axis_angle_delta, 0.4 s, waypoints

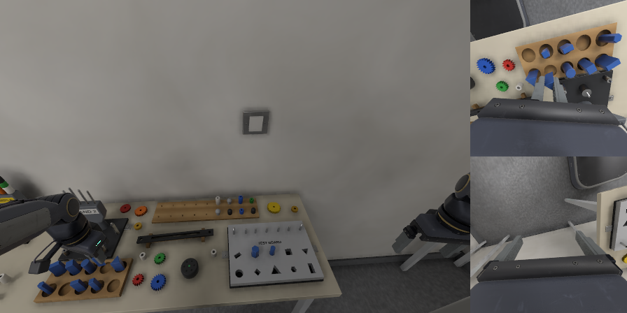R 268 -526 153, 0 0 -100, 19 98 0, 110. L 364 365 84, 1 0 -100, 33 95 0, 16. Base. Camera 58 -8 658, 79 -8 -60, -9 -100 0

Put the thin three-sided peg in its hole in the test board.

right position: 0.0 0.0 0.0
left position: 0.0 -7.1 4.4; rotation: -0.05 -0.01 1.00 5.0; gripper: 0.0
base: 0.0 0.0 0.0
